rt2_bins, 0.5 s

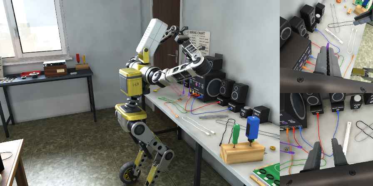R 373 -219 338, 57 0 -82, 0 -100 0, 23. L 465 44 458, 14 -75 -65, -98 -18 0, 2. Base. Camera -641 -1383 698, 40 86 -33, 90 -43 -4

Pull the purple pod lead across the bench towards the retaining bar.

0 128 128 128 128 128 128 202 128 108 128 129 129 116 255 128 128 128
